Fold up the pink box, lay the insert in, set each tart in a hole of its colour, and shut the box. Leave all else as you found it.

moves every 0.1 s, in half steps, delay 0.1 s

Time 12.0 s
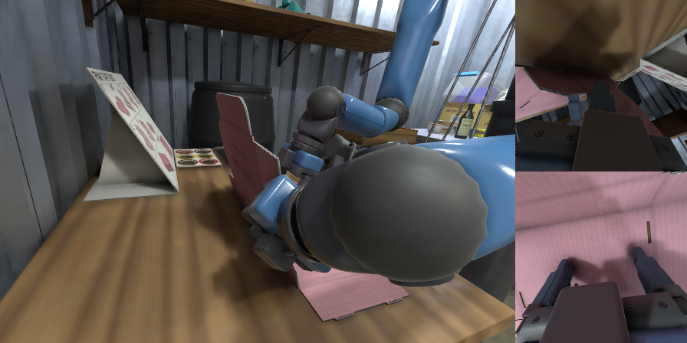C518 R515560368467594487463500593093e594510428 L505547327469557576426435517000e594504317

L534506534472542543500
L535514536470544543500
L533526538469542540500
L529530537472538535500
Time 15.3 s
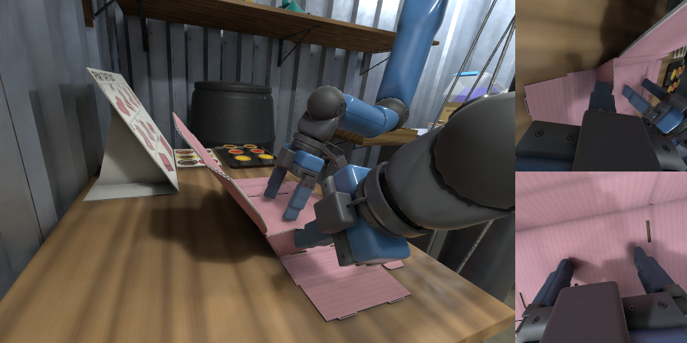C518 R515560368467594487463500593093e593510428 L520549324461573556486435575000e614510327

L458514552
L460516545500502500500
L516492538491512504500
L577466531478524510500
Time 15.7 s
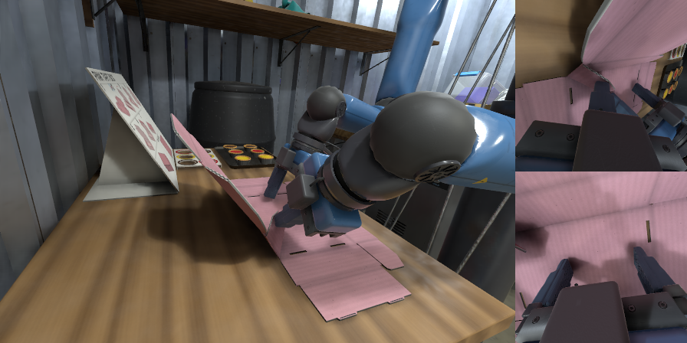C518 R515560368467594487463500593093e594510428 L513550337461573556487435575000e611510328

L600468521467536511500
L595482514459546510500
L582498507454550506500
L573508503452552504500
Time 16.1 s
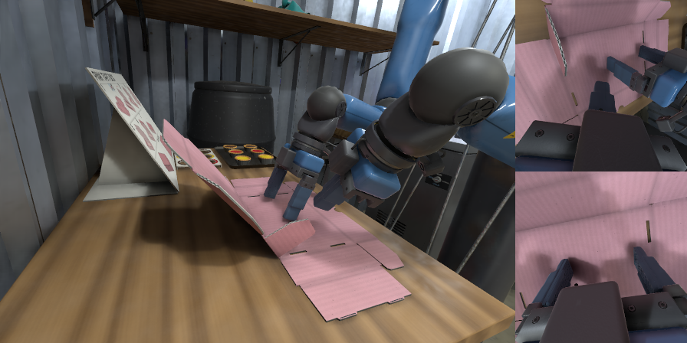C518 R515560368467593487463500593093e593510428 L533544343469583546512455588000e626512333

L568514506455554501500
L565522512457554499500
L561534523460556494500
L556544534462558488500
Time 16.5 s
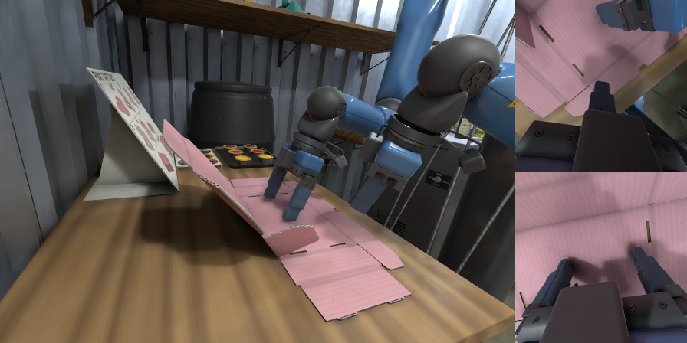C518 R515560368467594487463500593093e594510428 L549546345481595525549488586000e637512335

L550552541465558484500
L546552545471552482500
L525532526482532488500
L505512507
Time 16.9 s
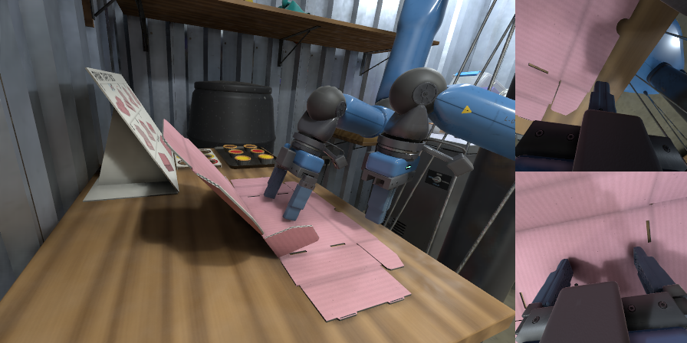C518 R515560368467594487463500593093e593510428 L562557354498600502581501559000e638512332

hold
hold
hold
hold
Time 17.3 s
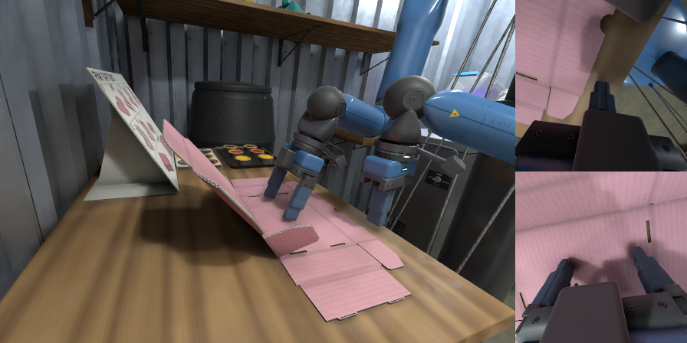C518 R515560368467594487463500593093e593510428 L563558355499600499584501555000e638512331

L495500497
hold
hold
hold
L492512498500500498500
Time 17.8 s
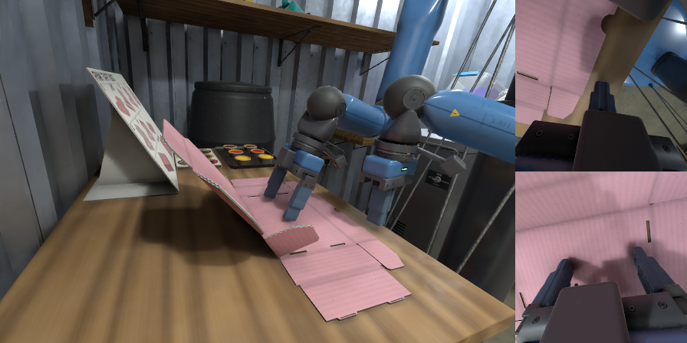C518 R515560368467594487463500593093e594510428 L563558355499600500584501555000e638512331

L488522499503500497500
L486520497
L487514495
L481508492
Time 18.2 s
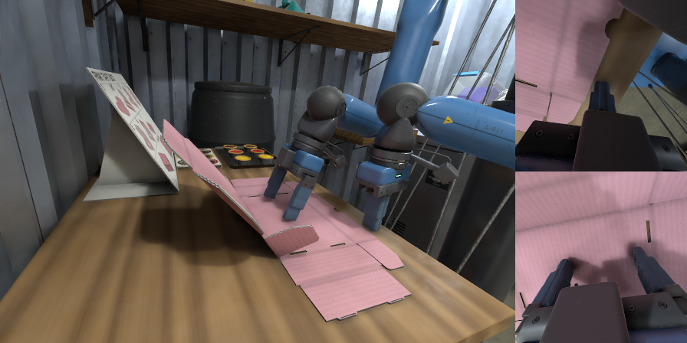C518 R515560368467594487463500593093e594510428 L561561355501600501584499555000e636512332

L477504491
L479500491505500503500
L481498494512500509500
L482496496528504514500
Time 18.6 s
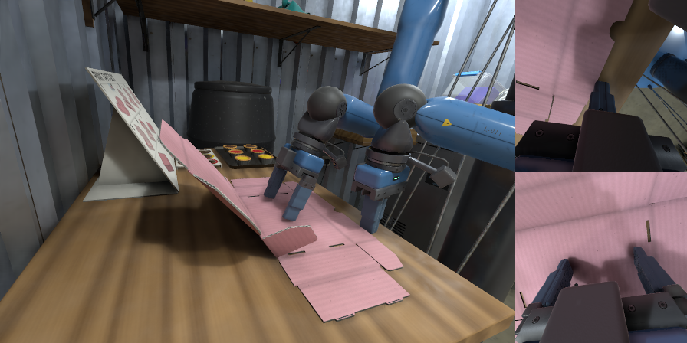C518 R515560368466593487464500593094e593510428 L559561354500600504584497554000e635512333

L484494497539514521500
L484496497528542524500
L486498497509564526500
L488494497502548527500
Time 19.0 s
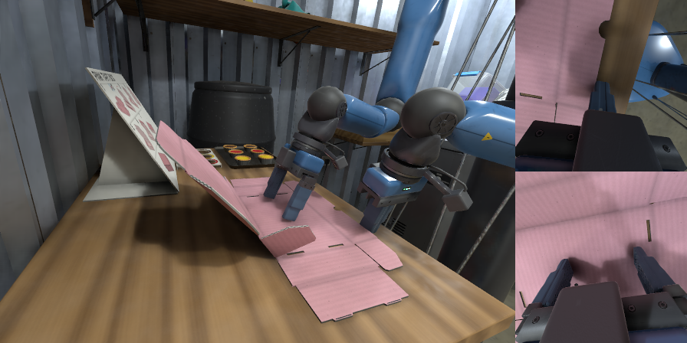C518 R515560368466593487464500593093e593510428 L559561354492596526594499533000e642511333

L486488499506522528500
L484482499508508528500
L482478498509504526500
L478476497508502520500
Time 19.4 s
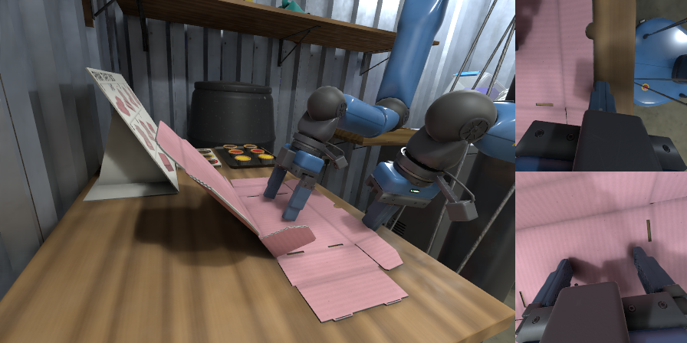C518 R515560368466593487464500593093e593510428 L559558353479592532597516517000e649510334

L472474496509502514500
L464468496510498508500
L452466496509494506500
L437476497
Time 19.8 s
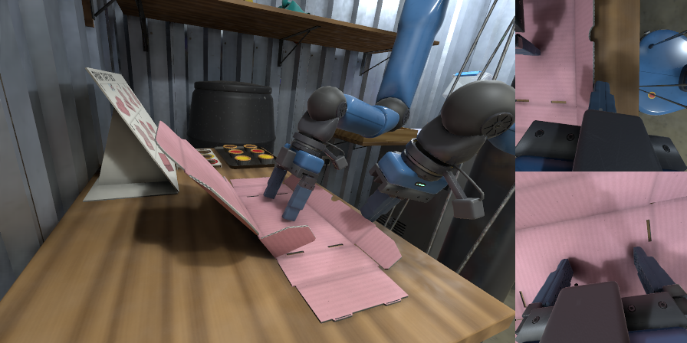C518 R515560368466593487464499593093e593510428 L555552352472588538596522520000e651509335

L425492498503500503500
L429510495
L440520491
L462518494
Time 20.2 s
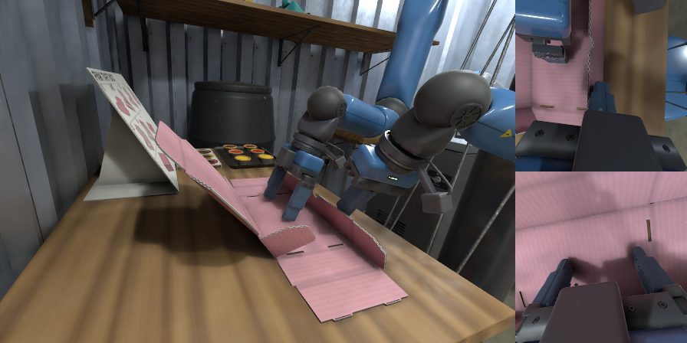C518 R515560368466593487464500593093e593510428 L542551351471587539595522521000e639511335

L487504495
L516470481504496501500
L544444458507492497500
L570456448504488491500
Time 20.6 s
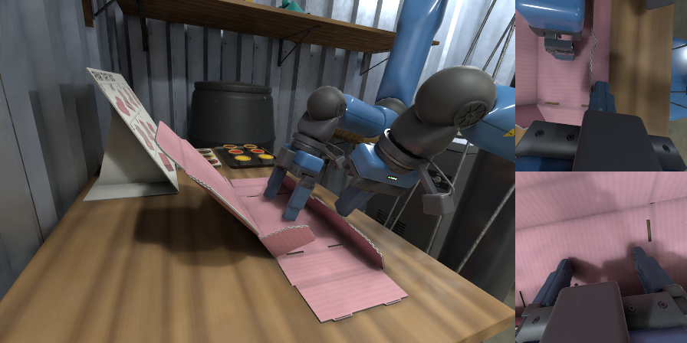C518 R515560368466593488464499593094e593510428 L544548348471587540595522523000e637512335

L589486449502484482500
L588528460503484474500
L574556471506486471500
L542542484504492480500
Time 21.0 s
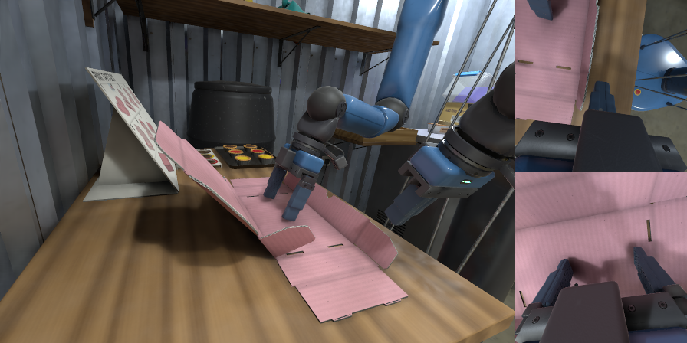C518 R515560368466593487464500593093e593510428 L562548338479589540594507534000e647510340

hold
hold
L498502498
hold
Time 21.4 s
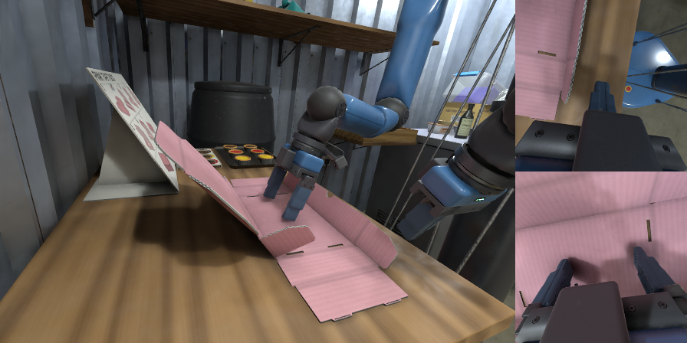C518 R515560368466593487464500593093e593510428 L566551337483590541593501536000e649509342

L493504496
L475520482
L460534469500502500500
L449520462505502505500
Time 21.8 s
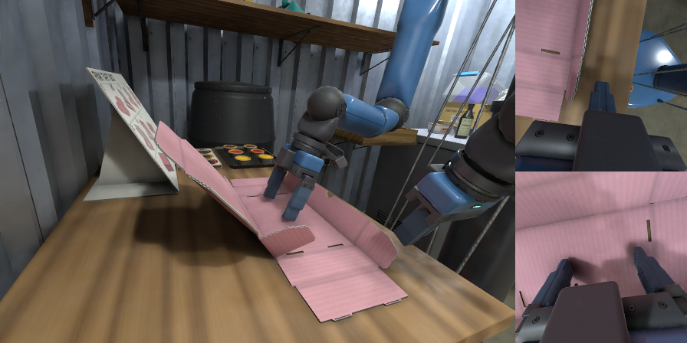C518 R515560368466593487464500593093e593510428 L564553335483590541593501536000e647510341

L444494464510502510500
L441476477512500511500
L436470494510500510500
L437474519507500506500
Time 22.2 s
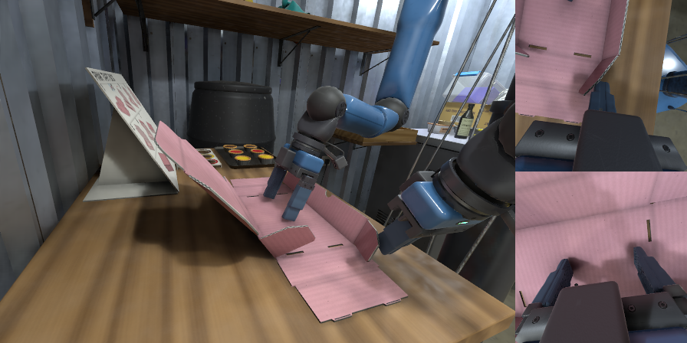C518 R515560368466593487464500593093e593510428 L553553329478586547594505535000e636512338

L445482539
L458490554
L472500564
L492512564
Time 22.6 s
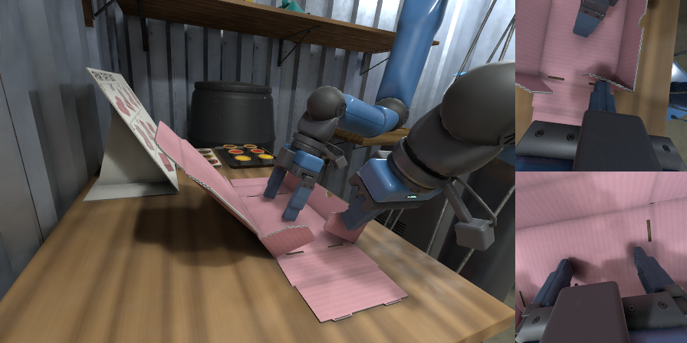C518 R515560368467593487464500593093e593510428 L541549339476584549593506535000e629512334

L500514555500500502500
L470484506489504502500
L438452448475508501500
L454454400461512502500
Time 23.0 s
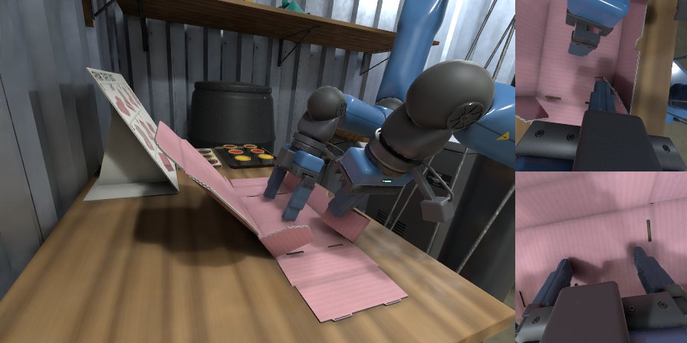C518 R515560368466593487464500593093e593510428 L536547344476587544594509533000e629512334

L495478370451516500500
L521514363451522492500
L528546369457526483500
L527570381467528474500
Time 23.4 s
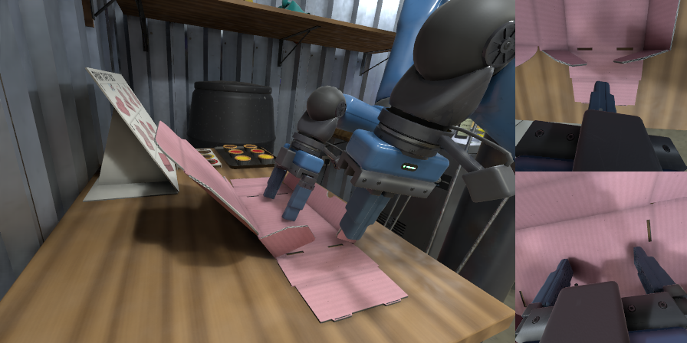C518 R515560368466593487464500593093e593510428 L536545317483597515598515514000e619511331

L526580397474526470500
L517554438484516480500
L507520479
hold
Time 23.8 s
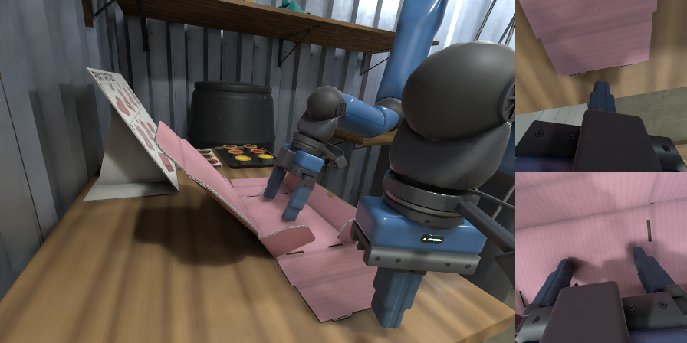C518 R515560368467593487464500593093e594510428 L541557300500600501600500498000e614511328

hold
hold
L497504497
L494512499
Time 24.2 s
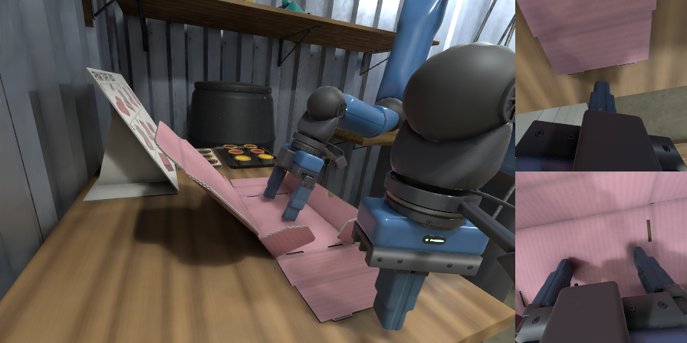C518 R515560368466593487464500593093e593510428 L541557300500600500600500498000e614511328

L491524504500502500500
L490526508
L494520507
L494512507
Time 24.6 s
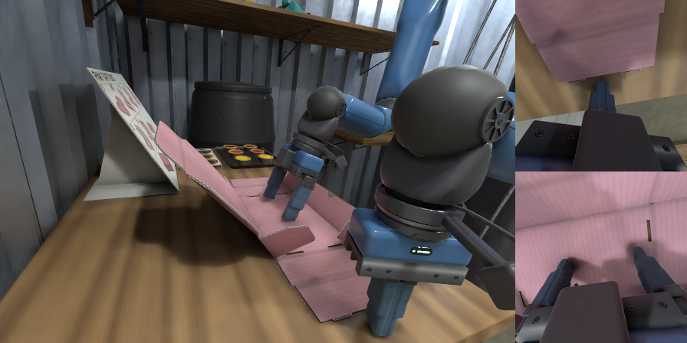C518 R515560368467593487464500593093e593510428 L540561301500600500600500497000e614511329

L491506512
L491504512500500502500
L494502507498500508500
L495500505492498527500
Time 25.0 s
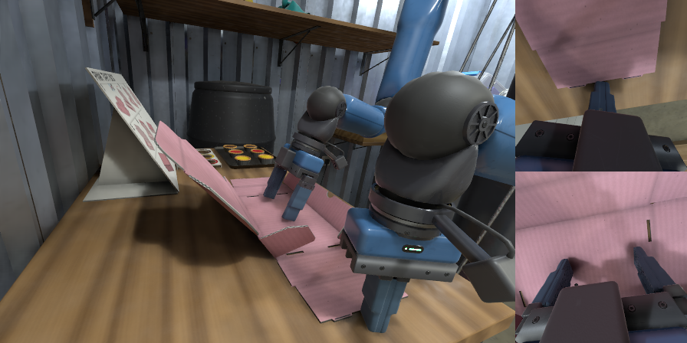C518 R515560368466593487464500593093e593510428 L539561303499600499600501497000e614511329

L495496505482496554500
L496492507486476556500
L502496511507448536500
L502498509531432519500
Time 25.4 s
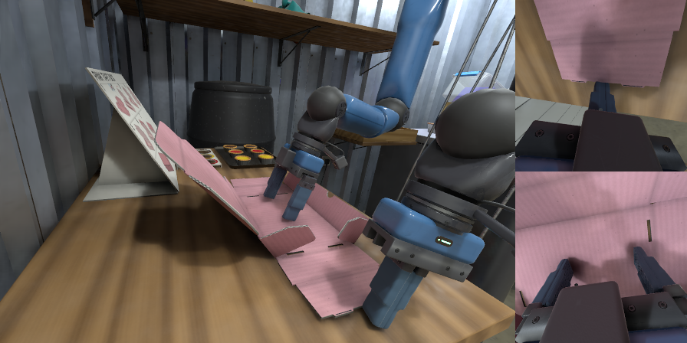C518 R515560368466593487464500593093e593511428 L540560303470594487595531504000e632512335

L501498506550430513500
L496496507559454511500
L492492507560494509500
L488484510551520511500
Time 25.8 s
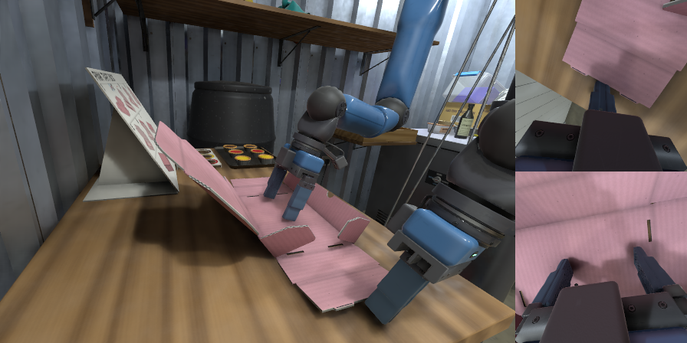C518 R515560368467593487464500593093e593510428 L541559304461592507577528557000e635512337

L487480512539528510500
L485482523525526505500
L481488541515522499500
L478494557500516490500
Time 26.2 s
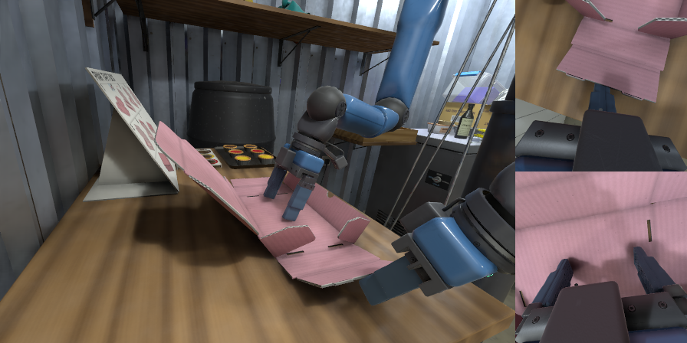C518 R515560368467593487464500593093e593510428 L538555309461584537586519547000e627512333

L476494566483508482500
L473492568467506474500
L472488564451504471500
L473486560449502473500
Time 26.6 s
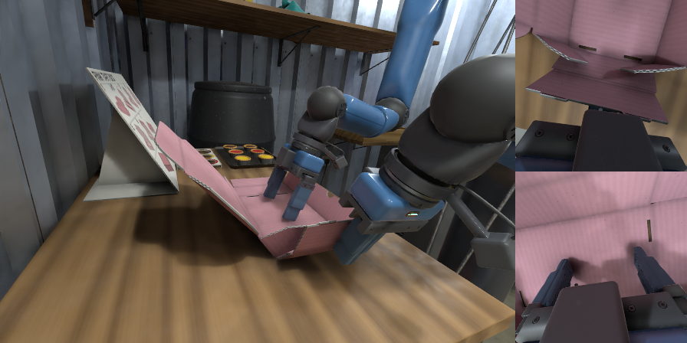C518 R515560368466593487464500593093e593510428 L534553323477594524592513538000e623512332

L474488556458500475500
L479494542473500482500
L488498520
L502500480507500504500
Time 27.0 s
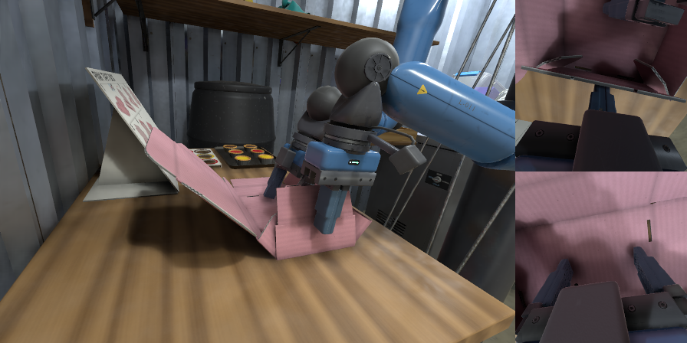C518 R515560368467593487464500593093e593510428 L530550333492600497593509534000e612510334

L521498431525500516500
L529472414524490521500
L520432435505472524500
L508410463493454521500
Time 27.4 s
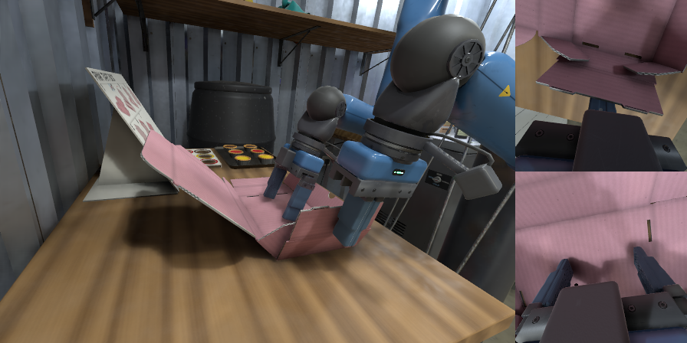C518 R515560368467593487464500593093e593510428 L535545320480598508590515542000e619512332

L501412488496442520500
L496436499499452516500
L494472499498476508500
hold
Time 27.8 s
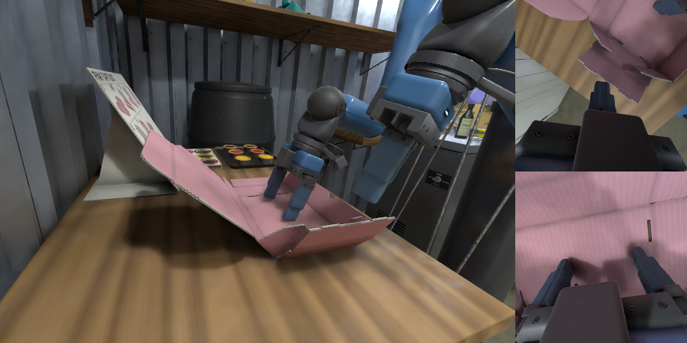C518 R515560368466593487464500593093e593510428 L536528318466594495567528569000e624512333

hold
hold
R496478511494498499460 L482500529507474504535
R489430522478494497460 L467498558517448508500
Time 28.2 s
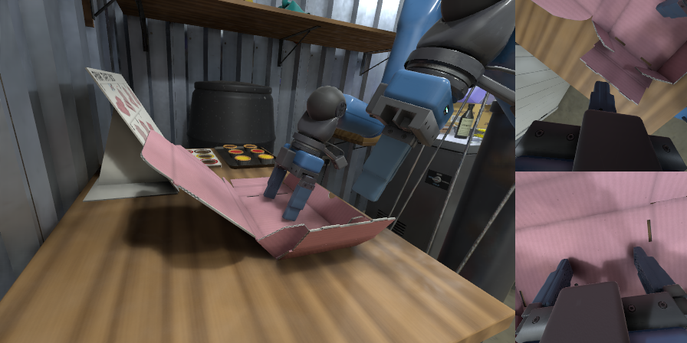C518 R515559368467594487463501593094e593510428 L535528318465594494564528572000e624512333

R475412542467490491460 L465496570519440508500
R469432567463486482500 L470496571518438510500
R460452583459484473460 L471496569518438510500
R451468588460484469460 L469500567520438510500
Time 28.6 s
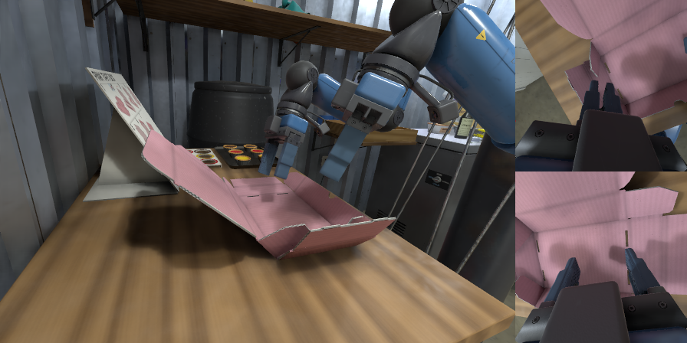C518 R510544379479589460458529586063e594511433 L528527333462592490522520595018e620512334

R431486573465486470460 L468520565521438509500
R411498553472488476460 L471542559518440504500
R403508531479492483460 L483570539515454499500
R405516514486496487460 L495592522509472496500
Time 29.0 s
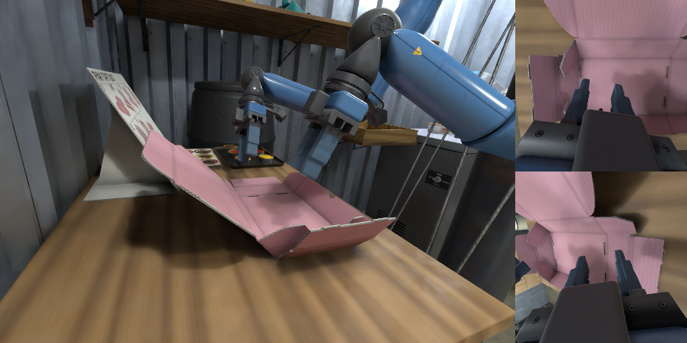C518 R493541394502578438458557570034e574506436 L521533347464592485477507597035e614511338

R421528495492498490500 L502592511507484495500
R441544477495498495500 L503578505505490495500
R455554470497500497500 L504566501503492497500
R474536478 L502556502502496498500
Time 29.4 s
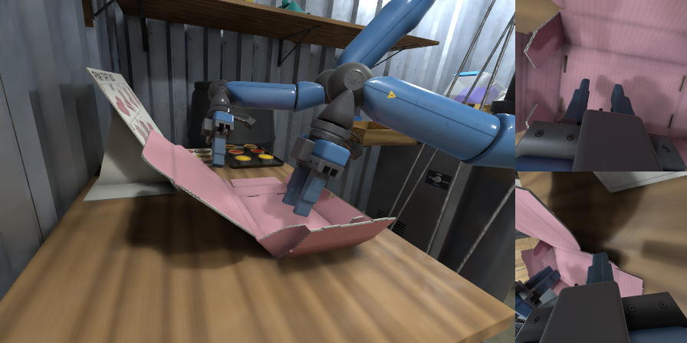C518 R476548392509573432461565565000e552494437 L521552349469594485465504594035e615511338

R494514491 L500546502
L500536500
L502528498
L502530498
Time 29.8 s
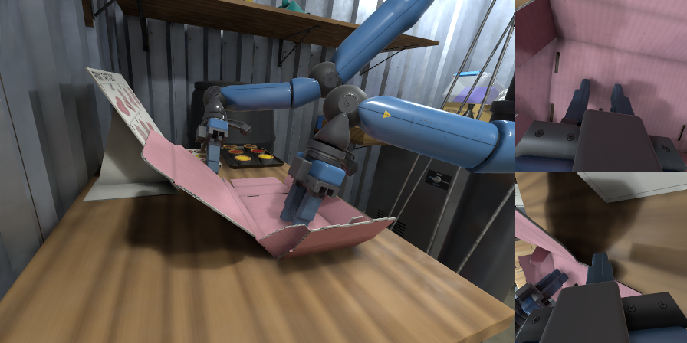C518 R475551390509573432461565565000e547490435 L521560350469594486464502593035e616511338

R494506499
hold
hold
hold
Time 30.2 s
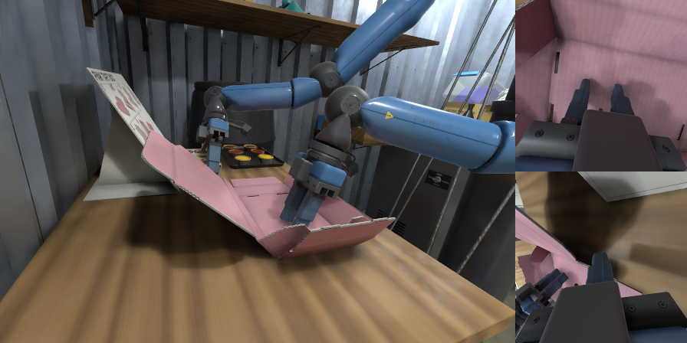C518 R475551390509573432461565565000e547490435 L521560350468594486464501593035e616511337

L502530498
hold
R492506498
hold
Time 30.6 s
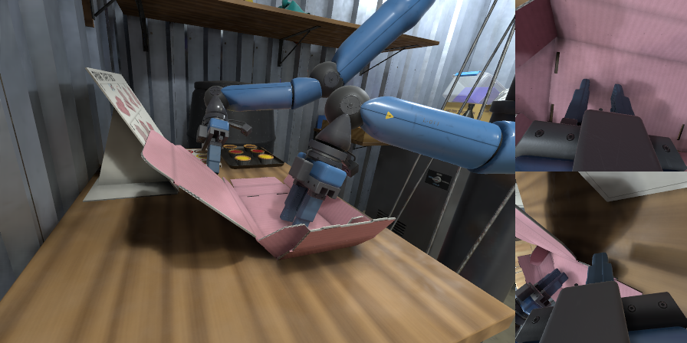C518 R475551390508573432461565565000e547490435 L521560350468594486464501593035e616511337

hold
R496502501
hold
R503512497
R525534487498498500500
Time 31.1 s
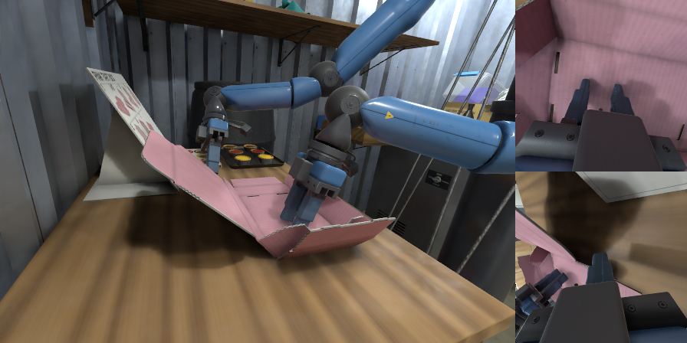C518 R475551390508573432461565565000e546489435 L521560350468594486464501593035e616511337

R543536489
R552504507500498498500
R557474512
R557462492
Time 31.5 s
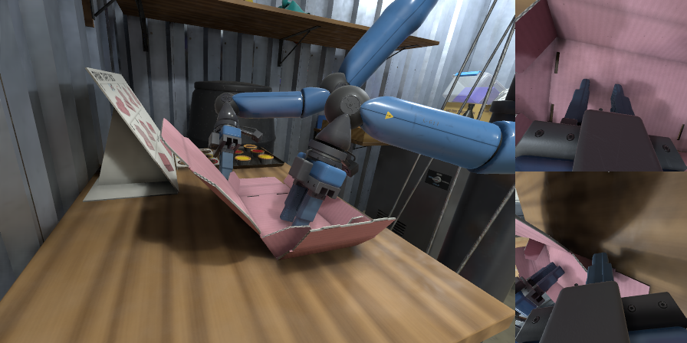C518 R485554390509573432460565564000e555496436 L521560350468594486464501593035e616511337

R554466467
R543480442
R528498428
R508516424
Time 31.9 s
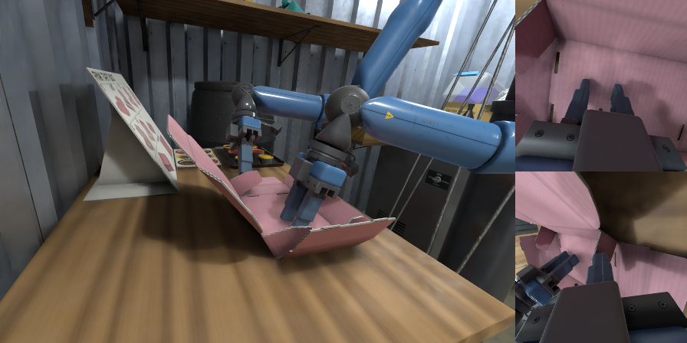C518 R496548381509573432460565565000e569504434 L521560350468594486464501593035e616511338

R512516443502496502500
R549488492506486511500
R578466535508474522500
R582466556508464530500
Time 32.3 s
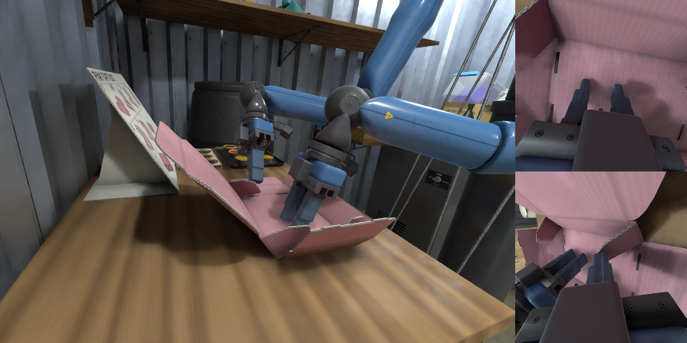C518 R502548373510575434455562564000e574506431 L521560350468594486464501593035e616511337

R569478562507456534500
R551490560506450538500
R538496559506446538500
R534498560506446538500
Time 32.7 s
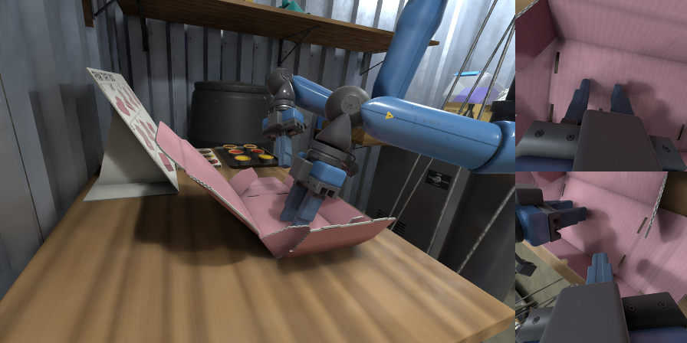C518 R520542387508581442418539543000e590511436 L521560350468594486464501593035e616511338

R535502559504446538500
R539508555505444536500
R541516550507442532500
R544524544508440528500
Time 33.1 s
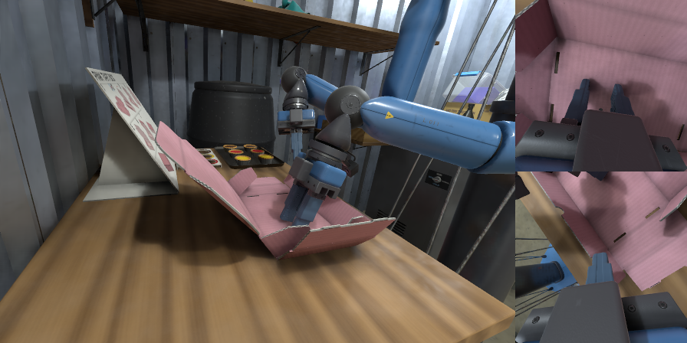C518 R529542400507586449401511505000e600512439 L521560350468594486464501593035e616511337

R535540536508444520500
R511562527508456512500
R483568515503470505500
R456542505496486501500
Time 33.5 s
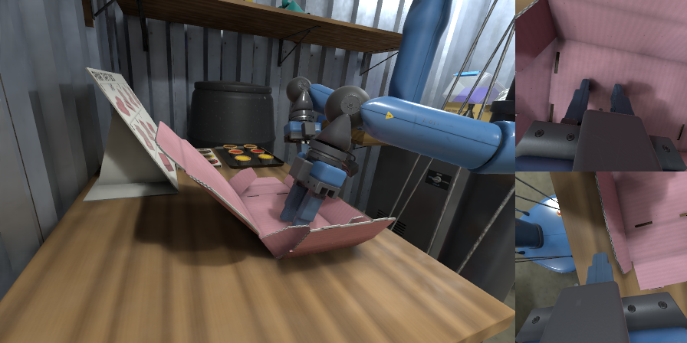C518 R536550407512589456405498470000e606512439 L521560350468594486464501593035e616511338

R442508496490496500500
R441478481484500501500
R449464462484500501500
R467466444
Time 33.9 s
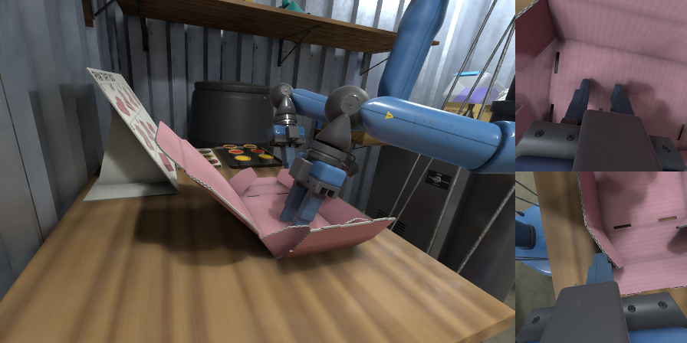C518 R524552405514585449407494464000e596511439 L521560350468594486464501593035e616511337

R488476432498500500500
R507490428
R524504434
R540518445
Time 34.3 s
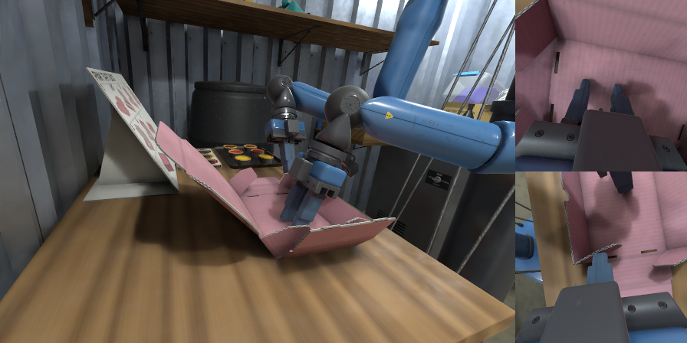C518 R524548390514584448407493464000e592511437 L521560350468594486464501593035e616511337

R525514458500500500500
R469486473505498505500
R421462495514496513500
R410462530522492521500
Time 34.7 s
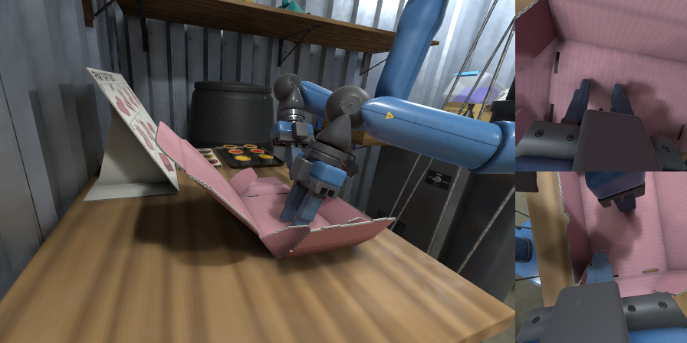C518 R523546382512586450408491463000e593511435 L521560350468594486464501593035e616511338

R417476564527488526500
R430492587533484527500
R440512598534482524500
R445538595534480511500
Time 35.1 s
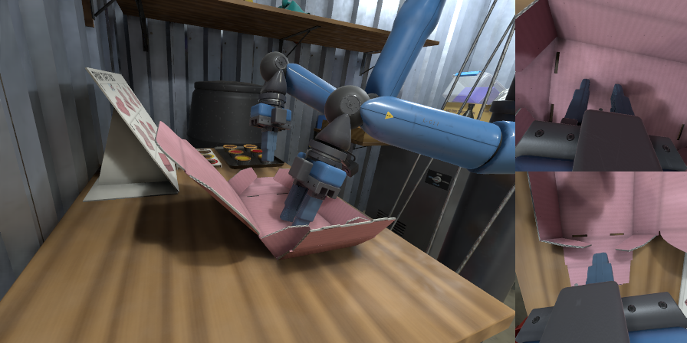C518 R507542397498596471415483451000e582509433 L521560350468594486464501593035e616511337

R451560588535478501500
R456572583536476495500
R467566569530480494500
R482536537515490497500
